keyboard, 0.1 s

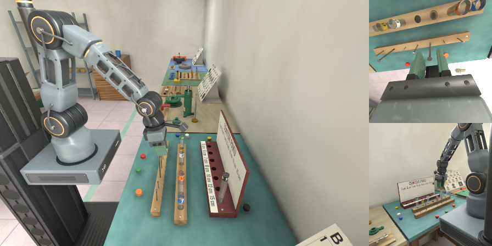R -75 418 524, 18 98 0, 1 0 -100, 28. Base. Camera 1388, 1 50 87, 100 -2 0

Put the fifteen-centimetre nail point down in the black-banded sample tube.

> a4 f9 w2
